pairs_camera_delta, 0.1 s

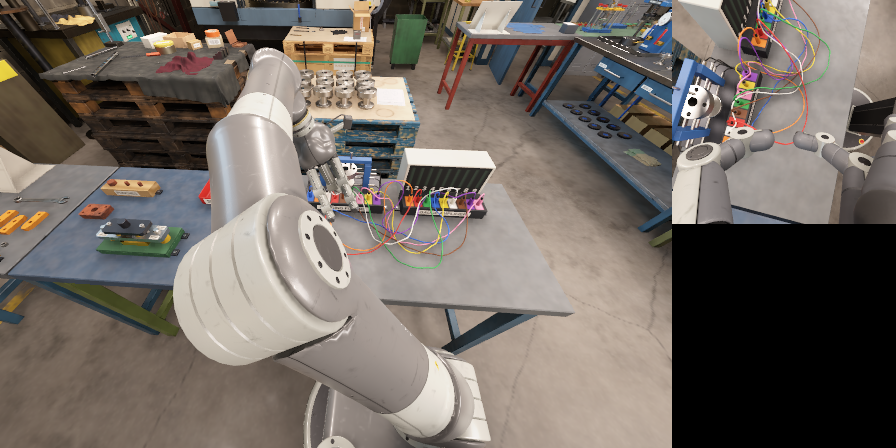R 5 -118 633, 44 51 74, 12 78 -61, 22, tips 0 -24 158, 30 125 157, 0 21 160, -30 124 157. Base. Camera 677, 0 -63 -77

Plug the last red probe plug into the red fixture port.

done
